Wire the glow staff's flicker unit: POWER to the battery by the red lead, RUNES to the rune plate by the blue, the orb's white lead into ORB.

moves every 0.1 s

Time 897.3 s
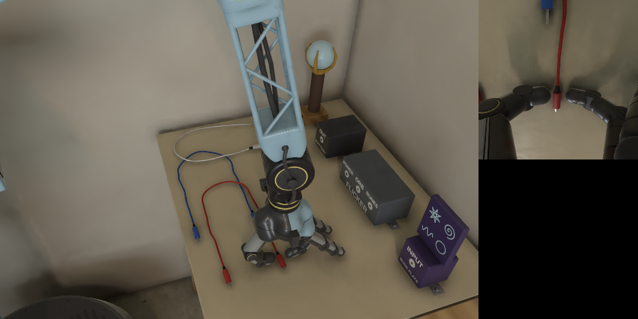C542 R519688381502600500596498529021t500477658i530622659m500521660r470622659e481509378

R500503500t500503500i500502498m500496500r500502498
R500504500t500505500m500495500
R500504500
Rm500495500
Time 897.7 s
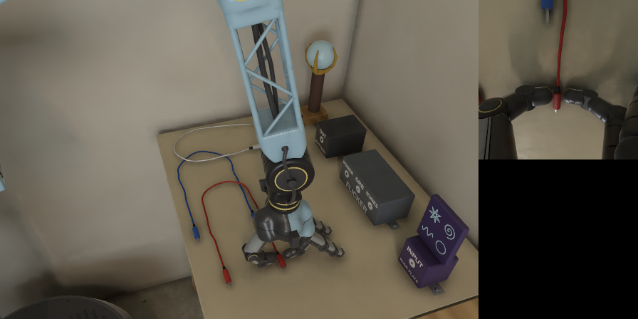C542 R519688381502600500596498529013t500481657i530621660m500517659r470621660e481509378

Rt500502501m500496501
Rt500502501m500496501
Rt500503501m500496501
R500503501t500500501m500500501
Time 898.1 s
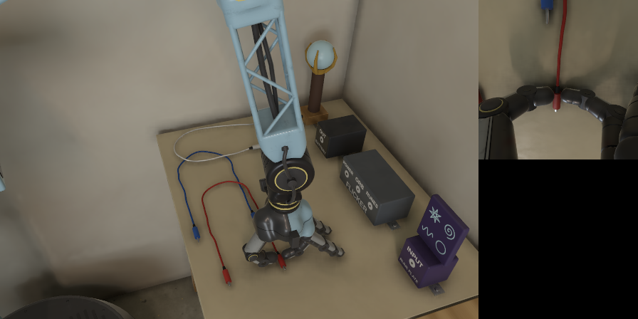C542 R519688381502600500596498529008t500482657i530621660m500513660r470621660e481509378

R500495501t500505498i500501499m500490495r500501499
R501486504t500511493i500498502m500480487r500498502
R503475514500498500500t500517489i500494505m500473480r500494505
R504469526500494500500i500492506m500475482r500492506
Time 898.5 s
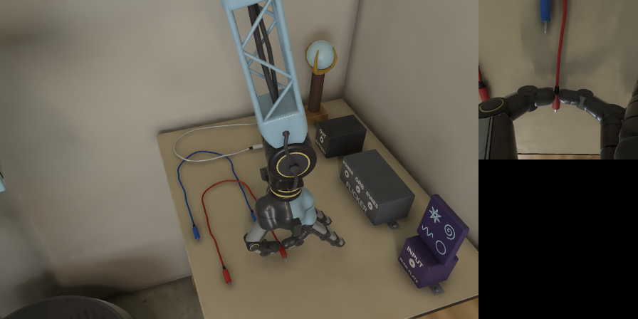C542 R520680386502600500595498531004t500484656i530618663m500510658r470618663e479504380

R508472542500485499500t500518490i500492506m500474483r500492506
R510479554501475500500i500493505r500493505
R512486558501467500500i500493504m500474482r500493505
R512490557500462499500i500494504m500473481r500494504
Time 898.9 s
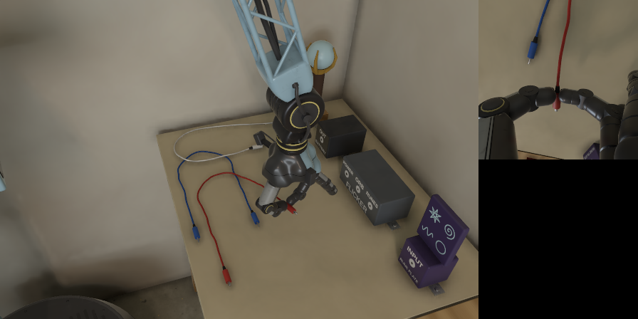C542 R524672408502600502575497566003t500485657i530608670m500511659r470609670e475499388

R511493555501458499500i500494503
R510495554501457500500i500494504r500499500
R511497551501458500500i500495503r500499500
R512499554502458499500i500495502r500498501
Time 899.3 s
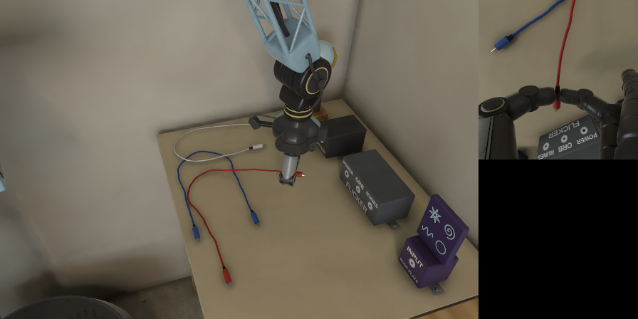C542 R529670431501600503521497598003t500485657i530602674m500511659r470605671e477503392

R513500557502461499500i500499500r500495503
R513502557502465500500i500499500r500494503
R513505555501474500500i500496502r500496502
R512509550501483499500
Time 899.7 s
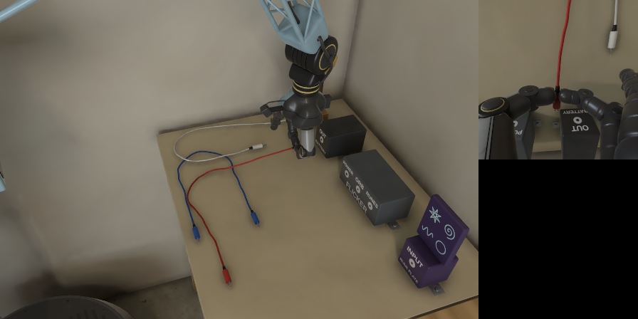C542 R534671452498600504478495597003t500485657i530600674m500511659r470600674e481514396

R511514540501492499500r500497501
R509517528
R507515515501500500500
R504511506i500499500r500497501
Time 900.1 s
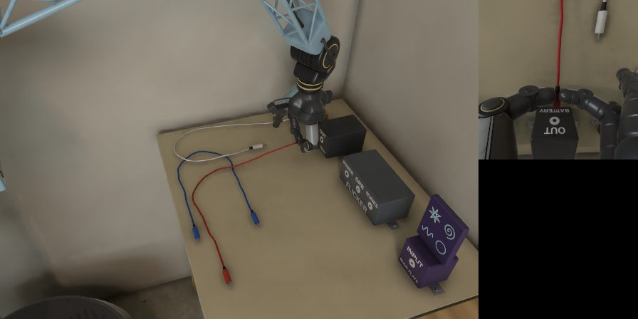C542 R538678465498600505470495595003t500485657i530596676m500511659r470597675e484525404

R502506501
R500502500500500499500
hold
hold
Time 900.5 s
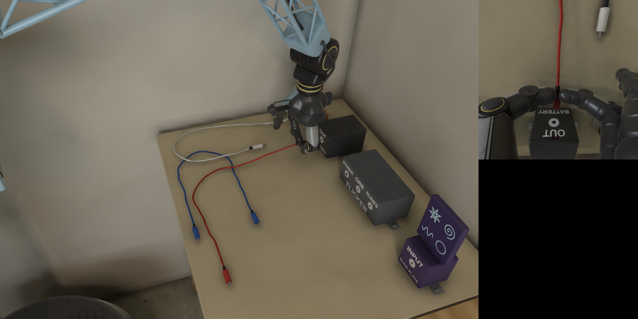C542 R538679466498600505470495595003t500485657i530595676m500511659r470595676e484526405

hold
R506499500
R510499501500499500500
R510500501
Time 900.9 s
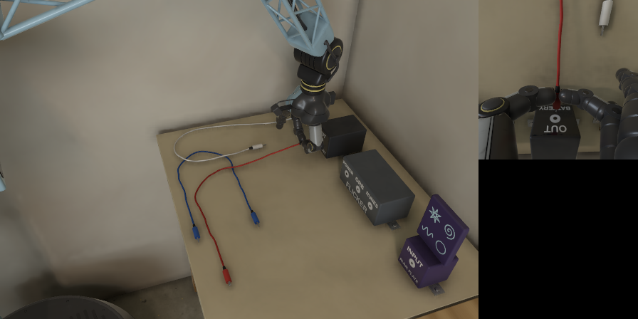C542 R541679466498600505469495595003t500485657i530595676m500511659r470595676e485527404

R507500502
R506500502
R506500502
R505500501
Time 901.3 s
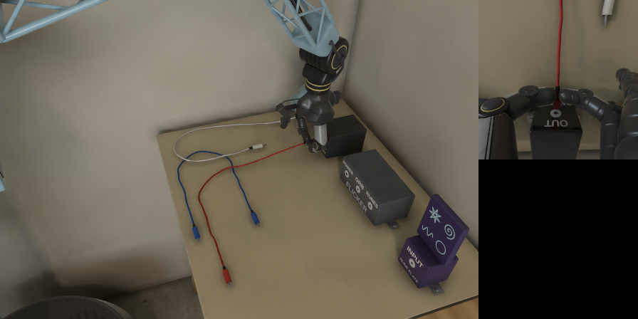C542 R544679467498600505469495595003t500485657i530595676m500511659r470595676e486529404

R504500501
R503499501
R503499501
hold
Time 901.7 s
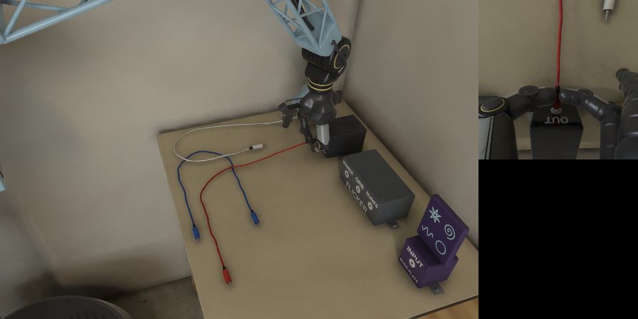C542 R545679467498600505469495595003t500485657i530595676m500511659r470595676e486530405

hold
R500500500
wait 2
R502500501
R504500501
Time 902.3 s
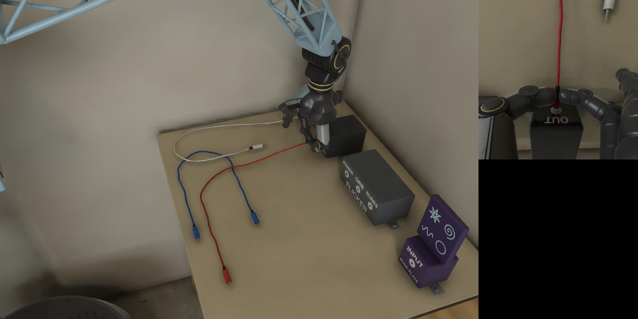C542 R545679467498600505469495595003t500485657i530595676m500511659r470595676e486531405

R505499501
R506499502
R507499502
R507499502
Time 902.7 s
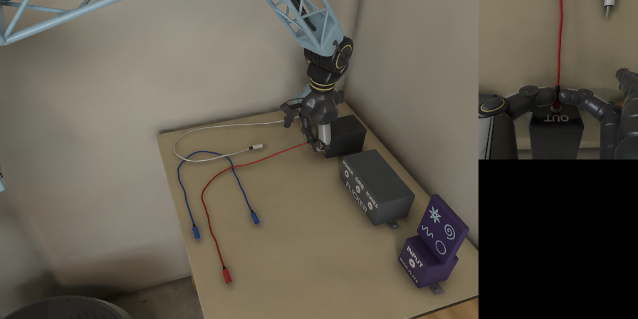C542 R546679467498600505469495595003t500485657i530595676m500511659r470595676e486532405

hold
R506499502
hold
hold
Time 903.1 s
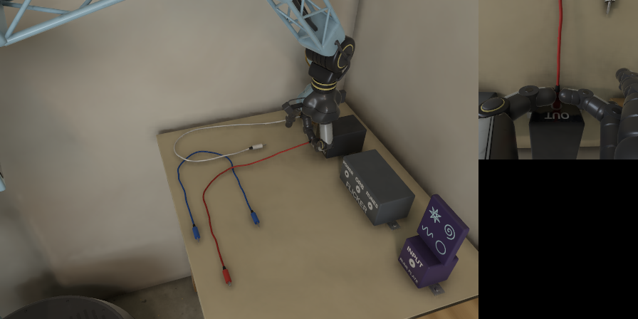C542 R547679468498600505469495595003t500485657i530595676m500511660r470595676e486532405

R504499501
R505499502
hold
hold
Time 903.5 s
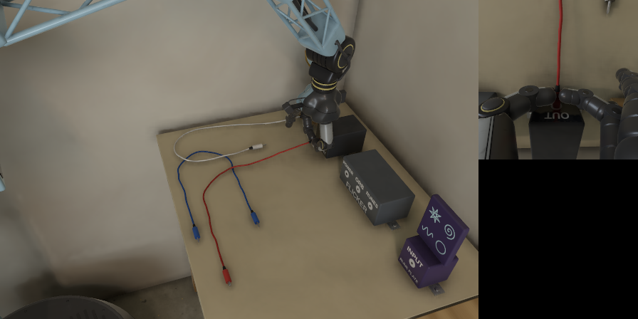C542 R547679468498600505469495595003t500485657i530595676m500511660r470595676e486532405

R501499500
R498499499
R498499498
hold
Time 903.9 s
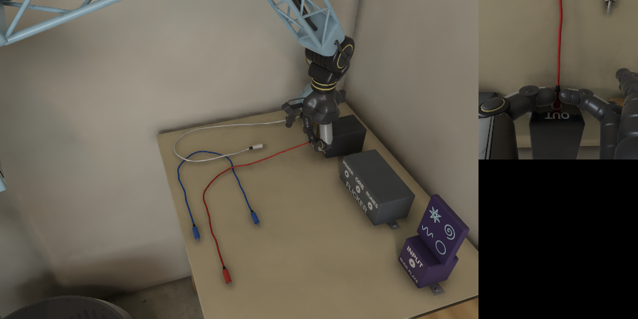C542 R547679468499600505469495595003t500485657i530595676m500511660r470595676e486531405

R498500499
hold
R500499500
hold
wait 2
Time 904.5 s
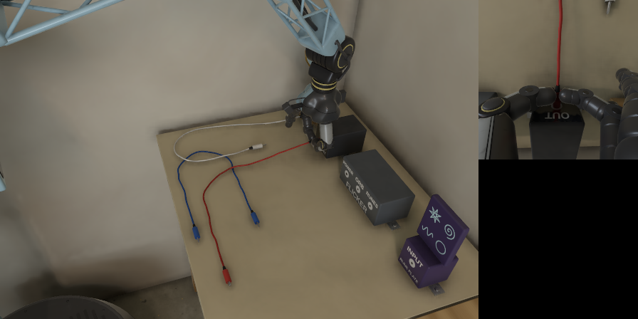C542 R547679468498600505469495595003t500485657i530595676m500511660r470595676e486532405

Rt500514491i500499500m500476484
Rt500506496i500499500m500489494
Rt500499500i500501500m500499500
Ri500501500m500501500
Rt500499500
Rt500499500
Rt500497500m500502499
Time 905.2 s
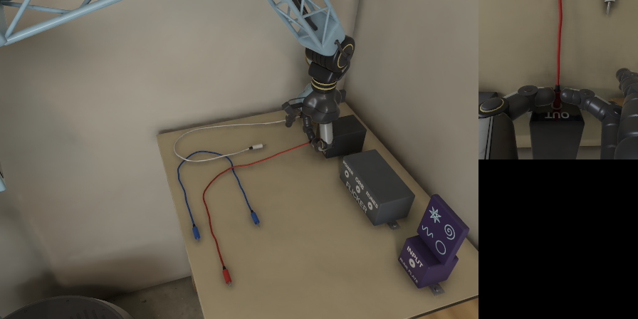C542 R547679468498600505469495595007t500483657i530595676m500513660r470595676e486532405

Rt500493500i500507497m500507499r500507497
Rt500490500i500517491m500510499r500518490
Rt500494500i500520488m500507500r500520489
Rt500498501i500519487r500518488
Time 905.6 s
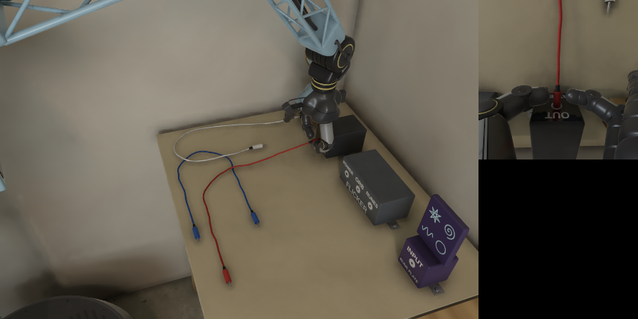C542 R547679468498600505469495595023t500475657i530612667m500521659r470613667e486532405

Ri500514489r500514490
Rr500509492
R497496498i500505495r500506494
R493491494r500503497
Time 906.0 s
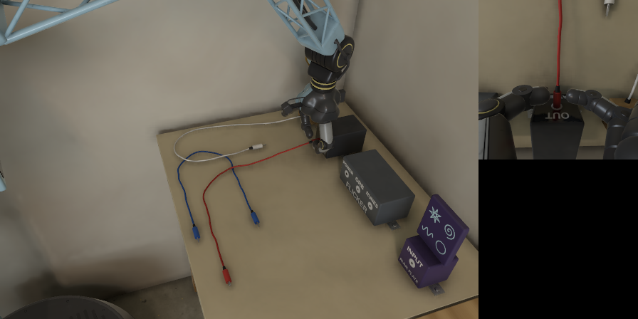C542 R546678467498600505469495595022t500476658i530623659m500521660r470622659e486531405

R487485484500501500500i500502498
R480482472500502500500r500502499
R474483459500508500500
R469486449499515500500
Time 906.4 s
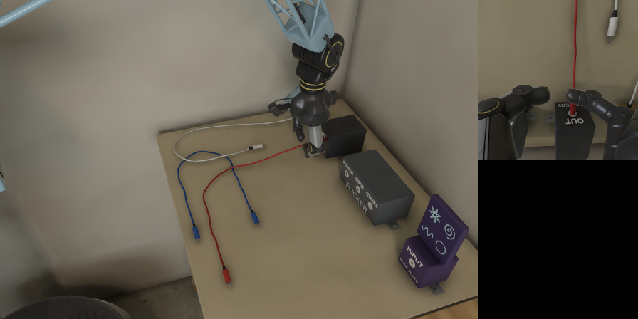C542 R539672456499600505474495597022t500476658i530625657m500521660r470626656e483517398

R467489444499522501500
R467492444499528501500
R468494445498533501500
R469495446498535502500
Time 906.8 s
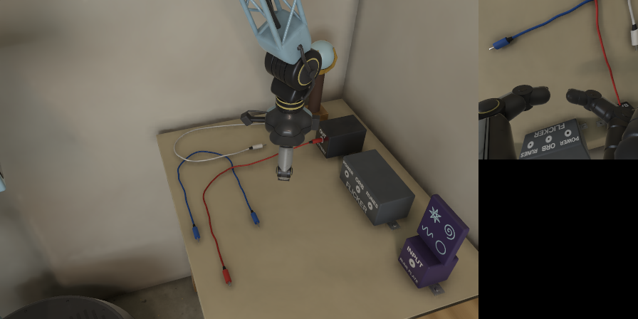C542 R524668432502600504514496599022t500476658i530625657m500521660r470625657e475501393

R470496448498536502500
R471497447498537502500
R470498448498537501500
R470498448498536501500
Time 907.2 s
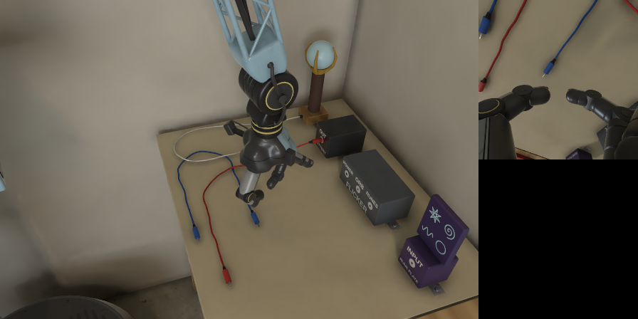C542 R512667410502600502564498577022t500476658i530625657m500521660r470625657e469491390

R470498446499533502500
R470499445499530502500
R471501448499525501500
R473503453499519501500
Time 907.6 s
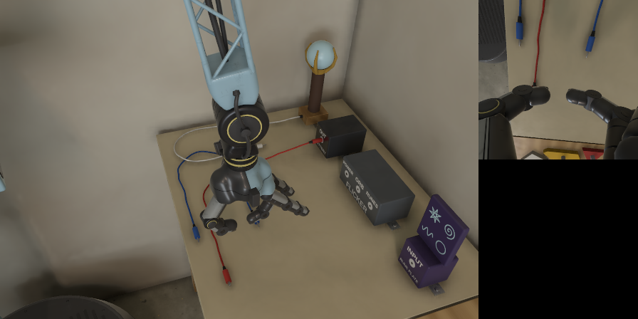C542 R499666387501600501591499540022t500476658i530625657m500521660r470625657e466486381

R478504461499511501500
R483506469500506501500
R489508480
R494508490500501500500
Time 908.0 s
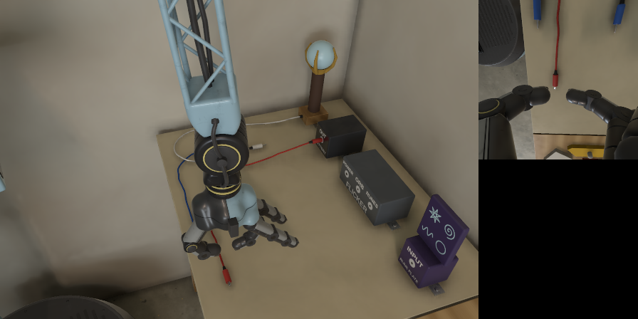C542 R491669373500600501596500529022t500476658i530625657m500521660r470625657e467486371

R497505496
R499502499
hold
hold
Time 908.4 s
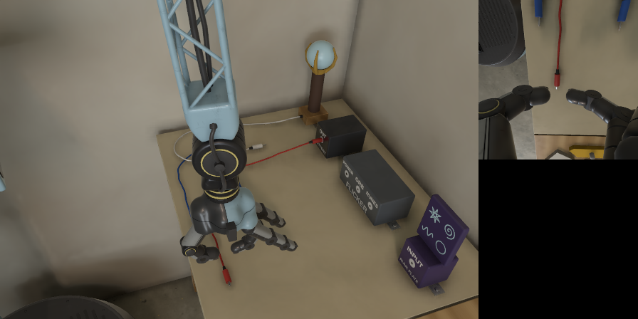C542 R490670372500600500596500529022t500476658i530625657m500521660r470625657e468487371

R500509501
R500518501
R500527501500500499500
R500531501500500498500
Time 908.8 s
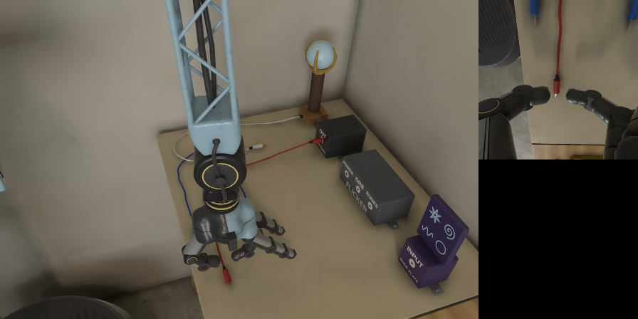C542 R490679373501600500596499529022t500476658i530625657m500521660r470625657e472493371

R500528501
R500522500
R500514500
R499509500
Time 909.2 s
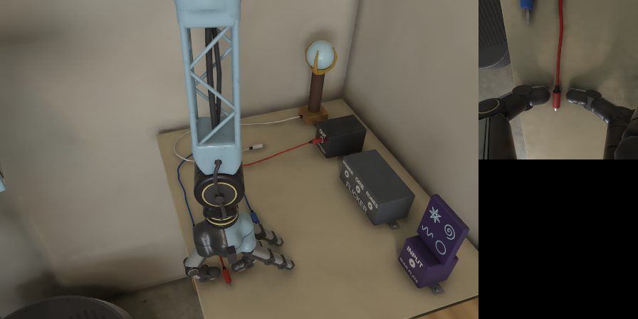C542 R490687373502600500596498529022t500476658i530625657m500521660r470625657e478503372

R500504500
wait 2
R501502500t500503501m500497501
R501504500t500504501m500496501
Rm500495501
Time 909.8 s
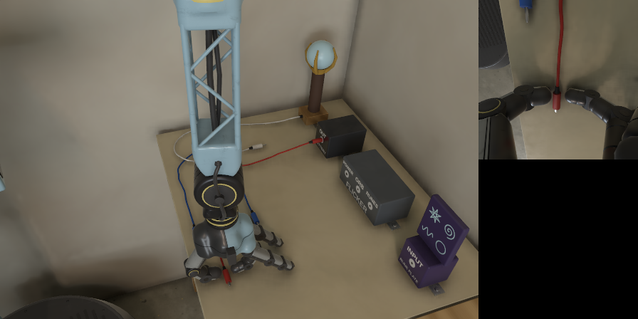C542 R490688373502600500596498529017t500479657i530625657m500519660r470625657e479504372

Rt500503501m500495501
Rt500503501m500495501
Rm500495500
Rt500503501m500495500
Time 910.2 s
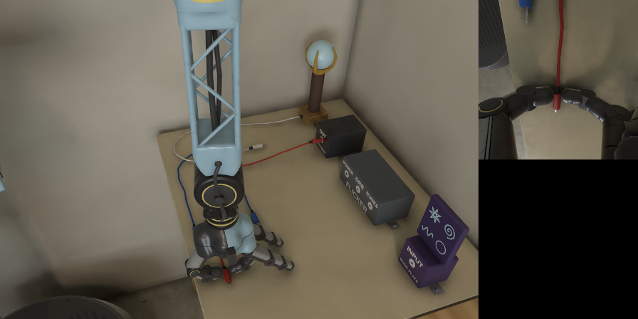C542 R490688373502600500596498529010t500481657i530625657m500514660r470625657e479503372

R500502500t500503501m500495501
R501496501t500502499i500499501m500495498r500499501
R503487503500499500500t500508495i500495505m500485490r500496504
R509476510500497499500t500515490i500493506m500475481r500492507
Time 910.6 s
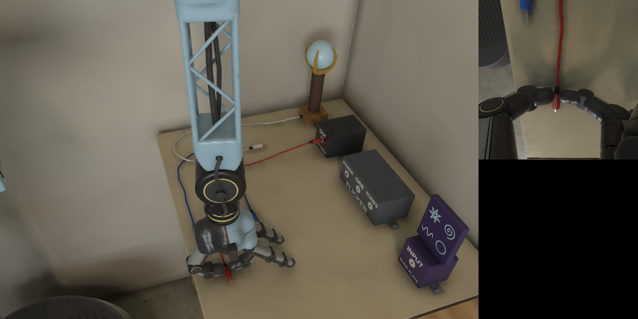C542 R491684374502600500595498530004t500483657i530623659m500511659r470623659e477501373

R518468519501494498500t500516489i500493506m500474481r500491508
R529471531502485496500t500518489i500492506m500473481r500492507
R537478539504475493500i500492506r500491506
R539485542507467491500i500492506r500493505
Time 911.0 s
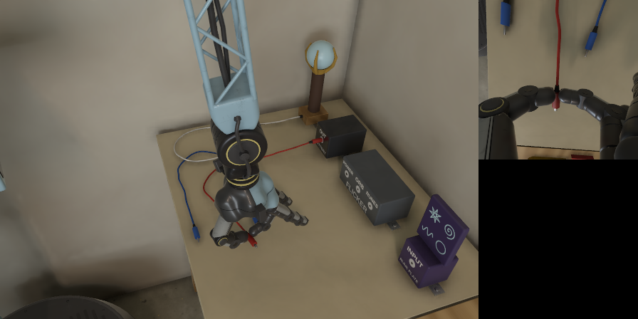C542 R504673388509599506583489555004t500484657i530613666m500511659r470610669e471492375

R537490538509463490500i500492505r500495503
R532494530510465491500i500492505
R527496525510470492500i500492505e507520440
R524497523511472494500i500492505e507526438
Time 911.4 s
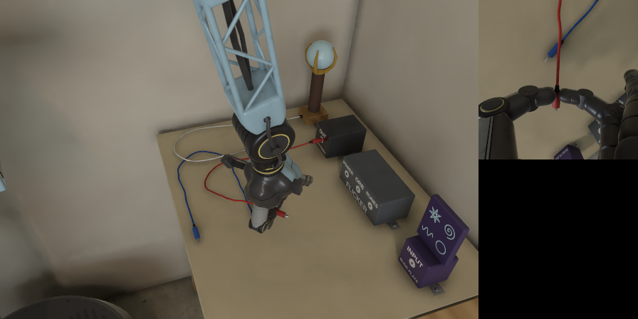C542 R517671401513596524546473585004t500484657i530604672m500511660r470603674e473497357

R525498524512472495500e508535435
R528498526513470496500e509547431
R531499525513470497500e510554439
R533500528513471499500e513558458
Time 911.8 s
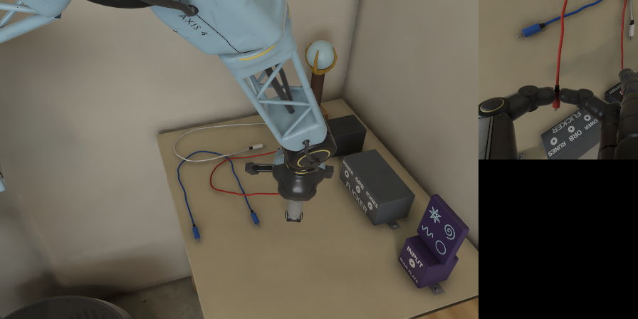C542 R527670411504592540510460591004t500484657i530600675m500511660r470602674e477513334

R535501532513471500500e518558482
R536504534512475501500e521556502
R537508536509481501500
R533513532506489501500
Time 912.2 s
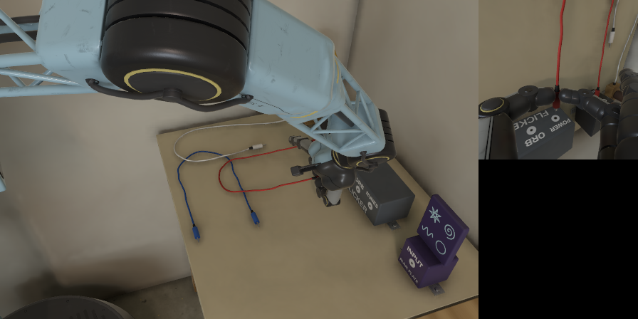C542 R542671426486584552478446581004t500484657i530599675m500511660r470602674e486536334

R526516524503496500500
R517516514
R509513507
R503509503
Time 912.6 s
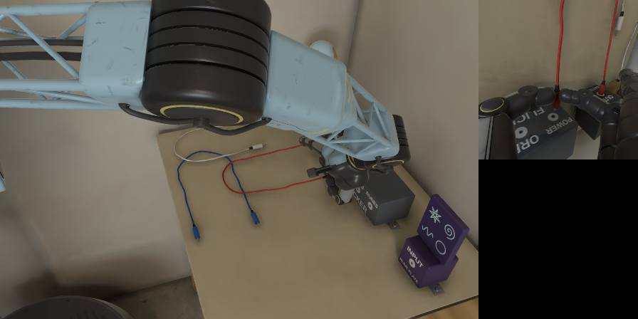C542 R550678433483583553475444579004t500484657i530599675m500511660r470602674e490548341

hold
hold
hold
hold
R503500499
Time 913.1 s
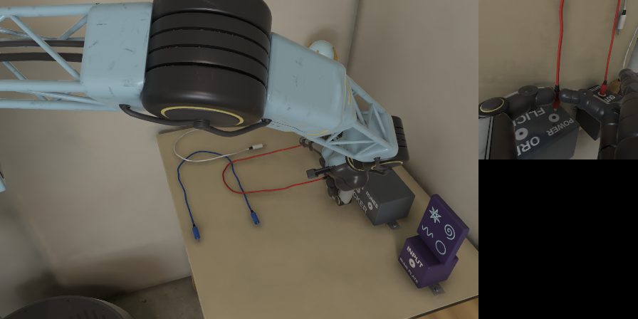C542 R551679433484583554476444579004t500484657i530599675m500511660r470602674e490549341

R506500499500499500500
R507500501
R507500502
R505499502
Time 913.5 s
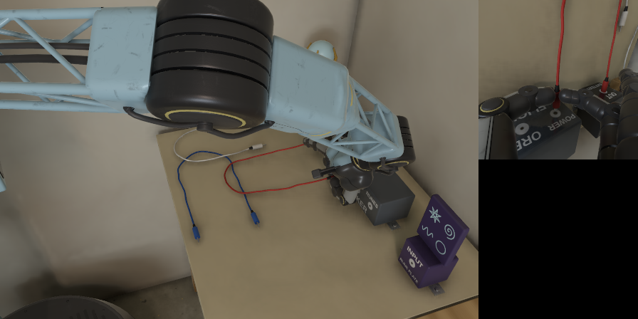C542 R553679433483583553475444579004t500484657i530599675m500511660r470602674e491551342

R504499501
R503499501
R502500501
R501500501
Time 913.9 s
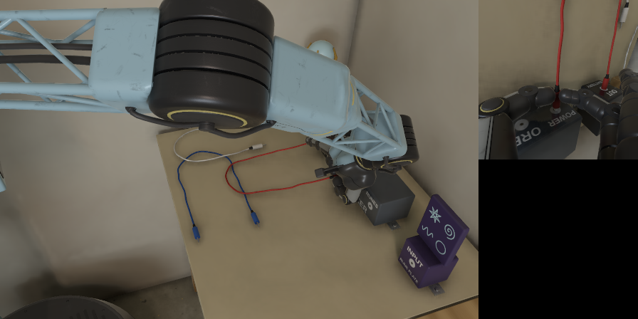C542 R555679434483583553475444579004t500484657i530599675m500511660r470602674e491551343

hold
hold
hold
R502499500
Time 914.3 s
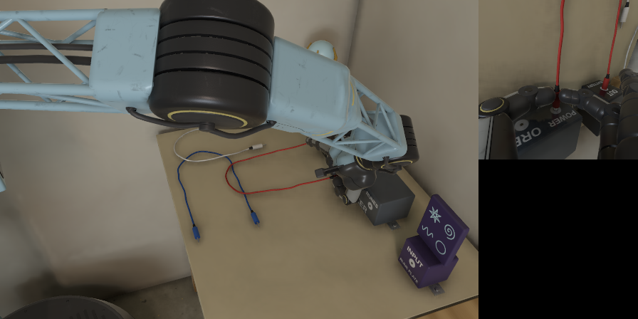C542 R555679434483583553475444579004t500484657i530599675m500511660r470602674e491551343

R504500501
R506500502
R506499502
R507499502
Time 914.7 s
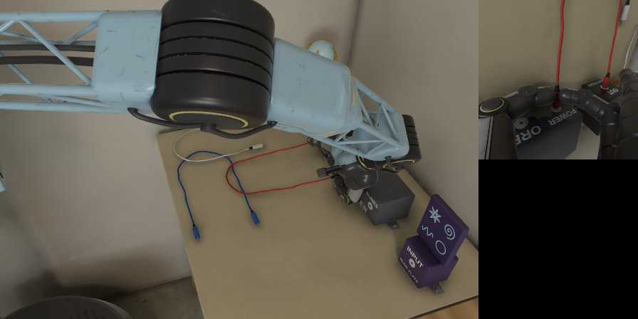C542 R556679434483583553475444579004t500484657i530599675m500511660r470602674e492552344

R508499502
hold
hold
hold
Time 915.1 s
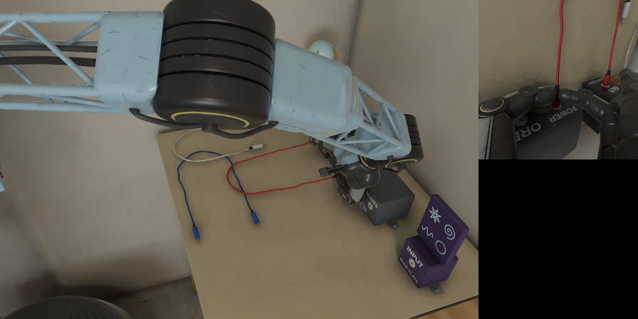C542 R557679434483583553475444579004t500484657i530599675m500511660r470602674e492553345

R500499499
R498500498
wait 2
R500499500
hold
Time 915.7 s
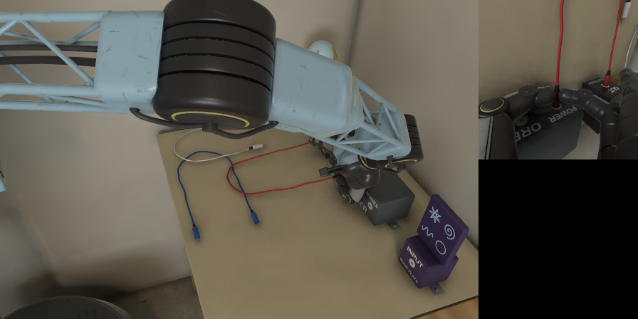C542 R557679434483583553475444579004t500484657i530599675m500511660r470602674e492552345

hold
hold
R500500500
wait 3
Rt500517489i500500499m500473481r500506497
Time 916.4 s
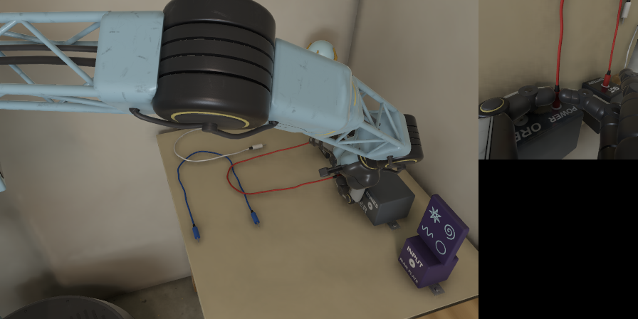C542 R557679434483583553475444579004t500484657i530599675m500511660r470602674e492553345

Rt500508495m500486492r500503498
Rt500499500i500501500m500499500r500499500
Ri500501500m500501500r500496502
Rt500499500r500495503
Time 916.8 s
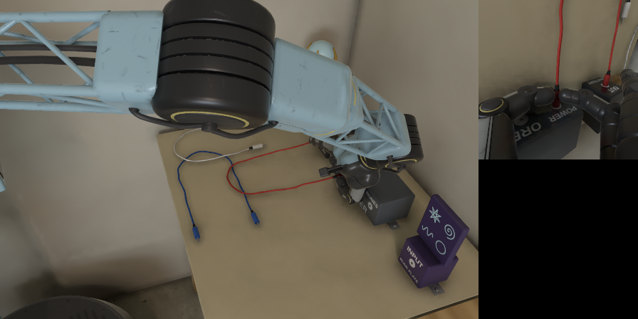C542 R557679434483583553475444579006t500483657i530600675m500512660r470602674e492552344

Rt500499500m500501500r500497502
Rt500498500i500503498m500502500r500500501
Rt500494500i500507496m500507500r500506497
Rt500492500i500515491m500512499r500513491
